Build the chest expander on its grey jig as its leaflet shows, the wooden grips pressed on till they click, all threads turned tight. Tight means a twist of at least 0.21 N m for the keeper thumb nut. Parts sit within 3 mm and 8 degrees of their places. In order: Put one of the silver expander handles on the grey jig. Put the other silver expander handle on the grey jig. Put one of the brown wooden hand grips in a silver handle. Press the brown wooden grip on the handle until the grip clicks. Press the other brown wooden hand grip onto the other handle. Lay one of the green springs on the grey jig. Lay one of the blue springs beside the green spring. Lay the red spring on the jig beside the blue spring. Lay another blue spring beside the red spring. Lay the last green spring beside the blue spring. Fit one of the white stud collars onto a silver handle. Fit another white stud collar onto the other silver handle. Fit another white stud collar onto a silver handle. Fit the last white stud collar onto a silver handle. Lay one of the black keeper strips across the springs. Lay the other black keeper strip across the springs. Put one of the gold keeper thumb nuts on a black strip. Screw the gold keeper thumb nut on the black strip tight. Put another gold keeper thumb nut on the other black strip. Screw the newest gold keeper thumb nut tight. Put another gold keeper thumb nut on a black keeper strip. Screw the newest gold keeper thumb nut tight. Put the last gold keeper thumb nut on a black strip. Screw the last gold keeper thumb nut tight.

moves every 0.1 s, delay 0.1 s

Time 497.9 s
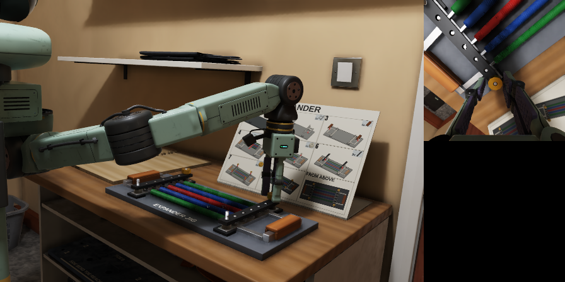C510 R543569475499600501478499597035e465533437

R500500500499552500500
R500500499500557500500
R499500499500556500500
R499500499500557500500
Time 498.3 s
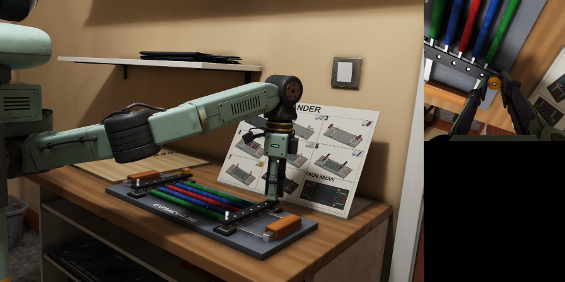C510 R543569476500600501539500592026e465532437

R499500499500557500500
R499500499499556501500
R499500499499556501500
R499500500500555501500
